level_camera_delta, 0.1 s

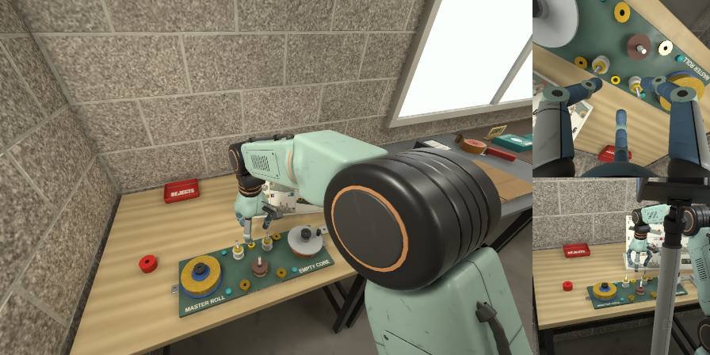R -40 494 420, 0 100 0, -94 0 -35, 62, tips 0 -39 146, 34 20 146, -33 19 146. Base. Camera 619, 0 58 81, 100 0 0

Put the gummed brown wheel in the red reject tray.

R510499471500549500501t500499500i500500500m500500500 B500500500
